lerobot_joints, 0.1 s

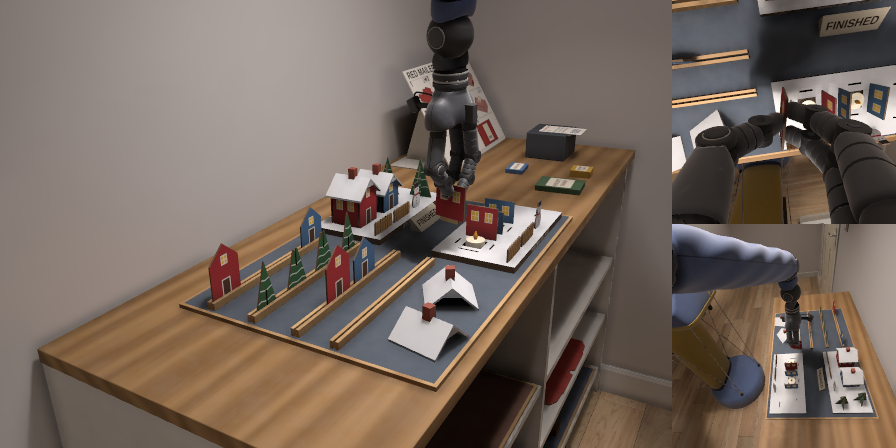R joints 113 36 -126 117 -66 6 -95, 675 -213 150, 0 -6 -100, -15 -99 6, 0, tips 0 -10 176, 15 10 177, -15 9 178. Torso joints 778. Base. Camera 197 791 513, 55 -75 -37, -81 -58 -4
{"j1.pos": 112.6, "j2.pos": 35.6, "j3.pos": -126.3, "j4.pos": 116.6, "j5.pos": -65.5, "j6.pos": 5.6, "j7.pos": -95.1, "grip.pos": 0, "thumb_x.pos": 0.0, "thumb_y.pos": -10.0, "thumb_z.pos": 175.9, "index_x.pos": 15.2, "index_y.pos": 9.5, "index_z.pos": 177.2, "middle_x.pos": -15.2, "middle_y.pos": 8.9, "middle_z.pos": 177.9, "t1.pos": 777.8, "forward.pos": 0.0, "left.pos": 0.0, "turn_left.pos": 0.0}

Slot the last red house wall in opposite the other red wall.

{"j1.pos": 110.8, "j2.pos": 37.6, "j3.pos": -127.0, "j4.pos": 119.1, "j5.pos": -65.4, "j6.pos": 1.9, "j7.pos": -102.7, "grip.pos": 0, "thumb_x.pos": 0.0, "thumb_y.pos": 14.1, "thumb_z.pos": 162.4, "index_x.pos": 15.2, "index_y.pos": -8.0, "index_z.pos": 168.8, "middle_x.pos": -15.2, "middle_y.pos": -11.4, "middle_z.pos": 168.1, "t1.pos": 779.0, "forward.pos": 0.0, "left.pos": 0.0, "turn_left.pos": 0.0}
